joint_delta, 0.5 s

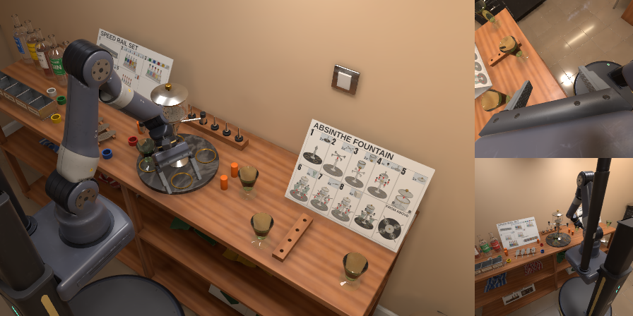R joints 4 29 115 -47 62 -40, 330 -161 195, -24 -63 -74, -93 36 0, 96. Torso joints 539. Base. Camera -373 -870 1290, 58 41 -71, 58 -82 0

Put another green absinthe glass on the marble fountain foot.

R684648299438485399500 B500500500
